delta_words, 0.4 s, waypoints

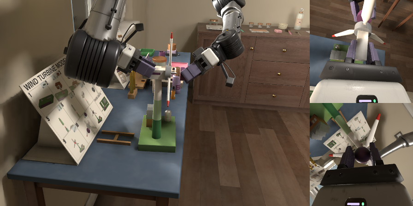R 111 316 872, -79 55 -27, -5 -49 -87, 42. L -9 300 883, 88 48 -5, -6 0 -100, 28. Base. Camera 581, 1 43 90, 100 -3 0

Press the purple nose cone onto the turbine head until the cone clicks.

R left 9 up 1 away 1 tipright 1 close 10 L right 0 tipaway 0 close 11
